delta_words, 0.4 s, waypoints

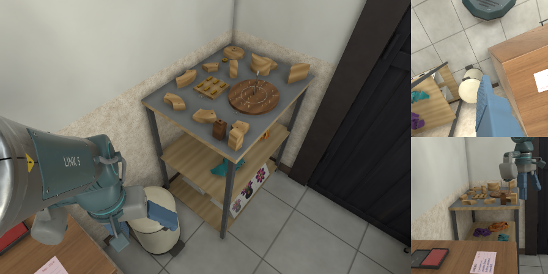R -167 528 198, 0 100 0, -98 0 -18, 90. Base. Camera 705, 0 75 67, 100 0 0

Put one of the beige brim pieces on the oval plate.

R left 1 near 1 tipaway 0 B570491500
